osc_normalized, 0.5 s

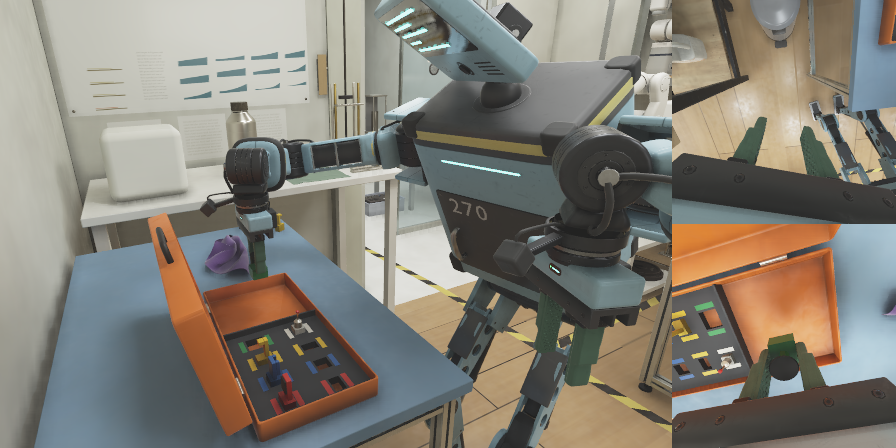R 502 -279 921, -1 -1 -100, -18 -98 1, 31. L 421 302 999, 0 0 -100, -50 -87 0, 44. Base. Camera 832 462 1293, -55 -76 -34, -80 59 -3

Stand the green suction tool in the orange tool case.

[0.374, 0.607, -0.063, 0.007, -0.002, 0.015, 0.60, 0.000, 0.000, 0.000, 0.000, 0.000, 0.000, 0.20, 0.000, 0.000, 0.000]
